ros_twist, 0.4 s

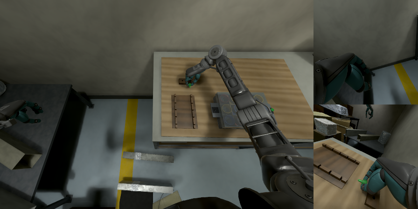R 546 -363 58, -21 6 -98, 31 95 0, 4, tips 15 34 124, 16 60 125, 6 44 63, -10 42 56. L 547 419 201, 0 0 -100, -100 1 0, 27, tips 15 -26 124, 23 -68 125, 6 -68 125, -10 -40 66. Base. Camera 216 -20 697, 38 -14 -91, -33 -94 0

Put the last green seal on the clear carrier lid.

right_twist: {linear: {x: -0.071, y: -0.020, z: 0.024}, angular: {x: -0.21, y: -0.48, z: -0.47}}
right_gripper: {position: 0.000}
right_thumb: {thumb_x: 0.000, thumb_y: 0.000, thumb_z: 0.000}
right_index: {index_x: 0.000, index_y: 0.000, index_z: 0.000}
right_middle: {middle_x: 0.000, middle_y: 0.000, middle_z: 0.000}
right_ring: {ring_x: 0.000, ring_y: 0.000, ring_z: 0.000}
left_twist: {linear: {x: 0.000, y: 0.000, z: 0.000}, angular: {x: 0.00, y: 0.00, z: 0.00}}
left_gripper: {position: 0.027}
left_thumb: {thumb_x: 0.000, thumb_y: 0.000, thumb_z: 0.000}
left_index: {index_x: 0.000, index_y: 0.000, index_z: 0.000}
left_middle: {middle_x: 0.000, middle_y: 0.000, middle_z: 0.000}
left_ring: {ring_x: 0.000, ring_y: 0.000, ring_z: 0.000}
cmd_vel: {linear: {x: 0.000, y: 0.000}, angular: {z: 0.000}}
